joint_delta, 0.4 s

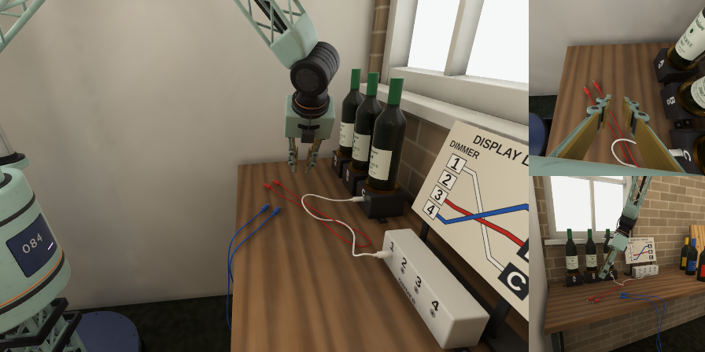R joints 0 50 93 -137 -45 -113, 877 168 113, 1 49 -87, 98 -16 -8, 28. Torso joints 144. Camera 724 -607 466, 4 90 -44, 100 -7 -6

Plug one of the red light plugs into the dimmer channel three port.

R468526458426424368500
